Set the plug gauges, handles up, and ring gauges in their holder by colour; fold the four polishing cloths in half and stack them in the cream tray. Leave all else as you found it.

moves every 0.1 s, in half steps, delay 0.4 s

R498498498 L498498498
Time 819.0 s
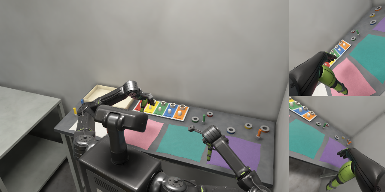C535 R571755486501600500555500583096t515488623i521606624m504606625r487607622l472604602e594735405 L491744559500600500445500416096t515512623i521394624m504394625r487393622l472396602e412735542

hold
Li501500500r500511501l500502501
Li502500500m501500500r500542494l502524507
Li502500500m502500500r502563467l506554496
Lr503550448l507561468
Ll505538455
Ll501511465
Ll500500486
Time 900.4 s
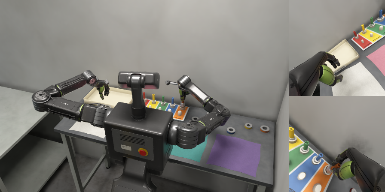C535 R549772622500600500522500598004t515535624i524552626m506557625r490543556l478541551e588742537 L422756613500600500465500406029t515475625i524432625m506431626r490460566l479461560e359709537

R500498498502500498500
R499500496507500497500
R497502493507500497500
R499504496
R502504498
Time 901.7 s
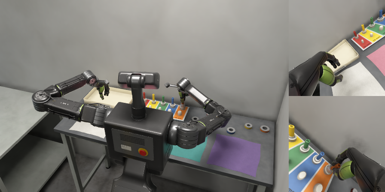C535 R548775621502600504522496597005t515534624i524552626m506557625r490543556l478541551e589744536 L422756613500600500465500406029t515475625i524432625m506431626r490460566l479461560e359709537

R502504498
R501504496
R501504496
R500504498
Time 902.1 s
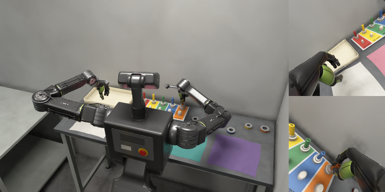C535 R548776621502600504522496597005t515534624i524552626m506557625r490543556l478541551e589745536 L422756613500600500465500406029t515475625i524432625m506431626r490460566l479461560e359709537

R502504498
R500502498
R501504496
R501506496
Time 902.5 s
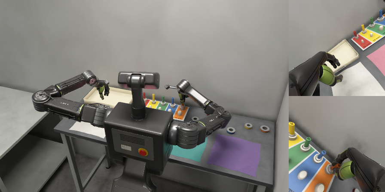C535 R548778621502600504522496597005t515534624i524552626m506557625r490543556l478541551e589745535 L422756613500600500465500406029t515475625i524432625m506431626r490460566l479461560e359709537

R502496498i498494497m499490494
hold
R500498498
hold
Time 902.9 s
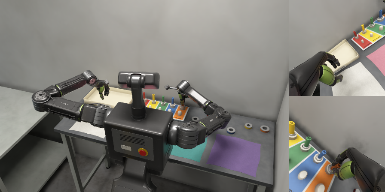C535 R548778621502600504522496597005t515534624i524552625m506557625r490543556l478541551e589746535 L422756613500600500465500406029t515475625i524432625m506431626r490460566l479461560e359709537

hold
hold
Rt501510497i499496499m500494497
Rt500502500i500499500m500498500
